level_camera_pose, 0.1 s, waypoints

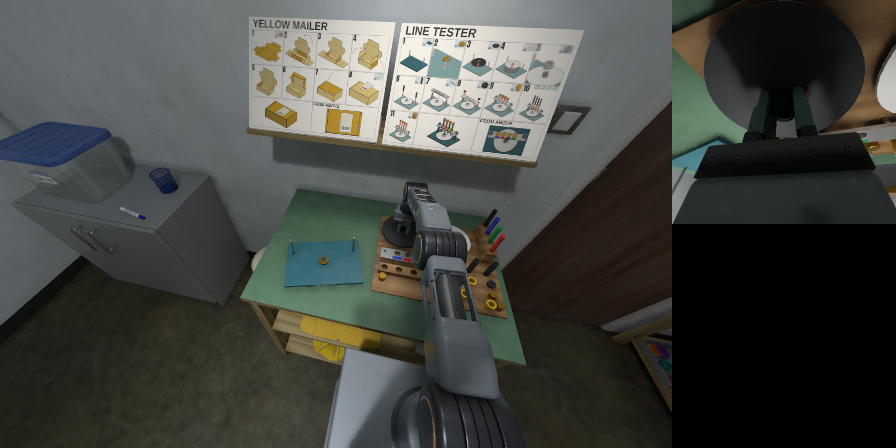R 275 729 631, -1 100 -1, 94 1 -33, 24. Base. Camera 774, 0 74 67, 100 0 0
R569682408499600499594501467024 B500500500

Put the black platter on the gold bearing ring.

R566670408499600500594501467012 B500500499
